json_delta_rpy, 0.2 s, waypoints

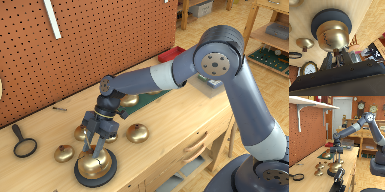R 462 376 106, -17 62 -77, -96 -28 -1, 34. Base. Camera 29 487 715, 58 -46 -67, -63 -77 -2

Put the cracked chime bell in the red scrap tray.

{"arm": {"position": {"x": 0.1, "y": -0.2, "z": 0.3}, "rotation": {"roll": 0.3, "pitch": -0.2, "yaw": 0.0}, "grip": 0.01}}
